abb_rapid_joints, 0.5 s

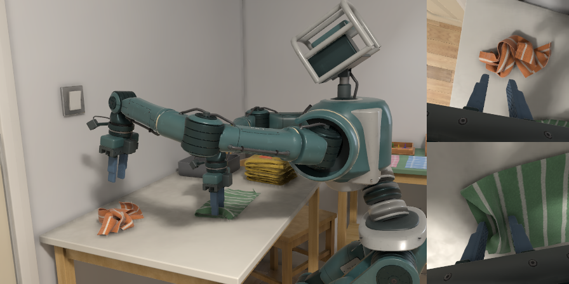R joints 91 -12 -95 77 -88 85 -94, 372 156 799, 0 0 -100, 5 -100 0, 35. L joints 106 50 -94 71 -88 91 -159, 579 365 940, 20 1 -98, 0 -100 -1, 29. Torso joints 251. Base. Camera -162 1244 1237, 44 -88 -19, -90 -44 -4
T_ROB_R: MoveAbsJ [91.1,-12.3,-94.7,77.2,-87.8,85.3,-93.7], vmax, fine, tool0;
T_ROB_R: g_MoveTo 34.5;
T_ROB_L: MoveAbsJ [106.1,49.7,-94.2,70.9,-87.5,90.8,-158.8], vmax, fine, tool0;
T_ROB_L: g_MoveTo 29.4;
Set_torso [250.6];
Set_base [0.0,0.0,0.0];

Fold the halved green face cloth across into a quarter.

T_ROB_R: MoveAbsJ [90.5,-12.7,-95.3,76.7,-88.3,84.7,-93.7], vmax, fine, tool0;
T_ROB_L: MoveAbsJ [106.1,49.6,-94.2,70.9,-87.5,90.8,-158.9], vmax, fine, tool0;
